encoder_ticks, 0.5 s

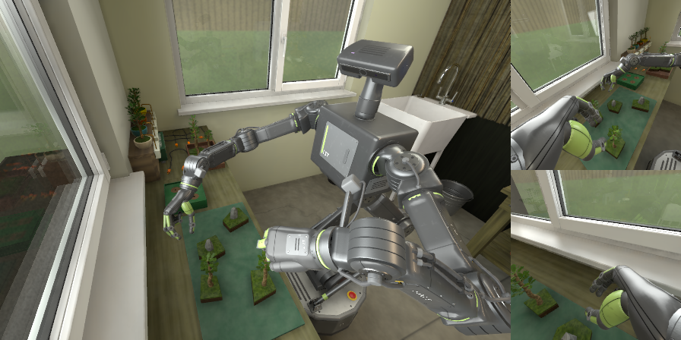R joints 66 17 -61 64 70 -49 38, 645 17 113, -11 57 -81, 98 18 0, 27, tips 15 26 125, 24 68 126, 6 68 125, -10 40 66, -21 39 59. L joints 57 64 -25 99 106 -87 11, 446 284 292, -20 -42 -88, -87 49 -3, 27, tips 15 -26 124, 24 -67 125, 6 -68 125, -10 -40 66, -21 -39 60. Torso joints 310. Base. Camera 624 546 707, -31 -76 -58, -93 36 3
2803,2246,1350,2778,2843,1491,2478,27,15,26,125,24,68,126,6,68,125,-10,40,66,-21,39,59,2699,2780,1768,3169,3249,1064,2168,27,15,-26,124,24,-67,125,6,-68,125,-10,-40,66,-21,-39,60,310,0,0,2048

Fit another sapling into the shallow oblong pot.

2848,2030,1348,2465,3063,1473,2103,26,15,26,125,24,68,126,6,68,125,-10,40,66,-21,39,59,2701,2779,1768,3170,3249,1063,2170,27,15,-26,124,24,-68,125,6,-68,125,-10,-40,65,-21,-39,60,310,0,0,2048
